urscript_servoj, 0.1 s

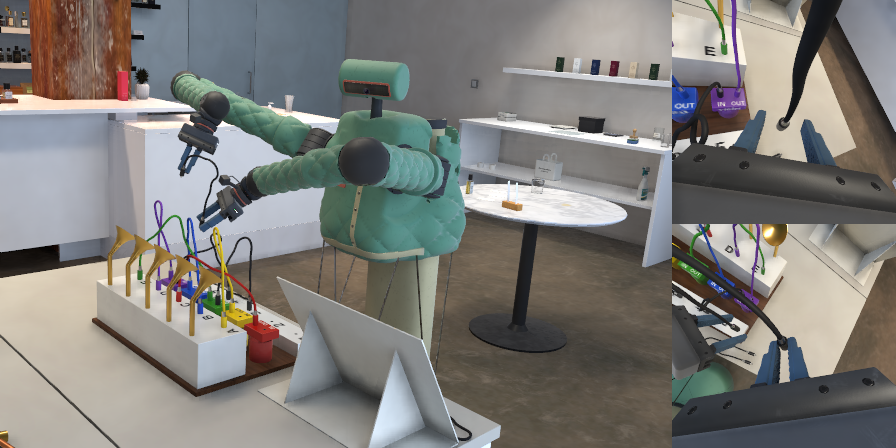R joints 127 57 -108 133 -97 76 -150, 637 -209 384, 51 4 -86, 64 -69 35, 12. L joints 104 28 -108 132 -144 60 -72, 630 -116 240, 63 -48 -61, -40 -88 27, 50. Torso joints 612. Base. Camera 1754 1642 780, -66 -71 -25, -74 67 6
servoj([2.2083, 1.0036, -1.8903, 2.3296, -1.6919, 1.3243, -2.6262]) # right
rq_move(227) # right
servoj([1.8200, 0.4813, -1.8790, 2.3018, -2.5051, 1.0529, -1.2529]) # left
rq_move(139) # left
set_torso([0.612])
set_base([0.000, 0.000, 0.0000])

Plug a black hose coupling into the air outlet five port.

rq_move(255) # right
servoj([1.8215, 0.4814, -1.8787, 2.3027, -2.5022, 1.0533, -1.2534]) # left
rq_move(232) # left
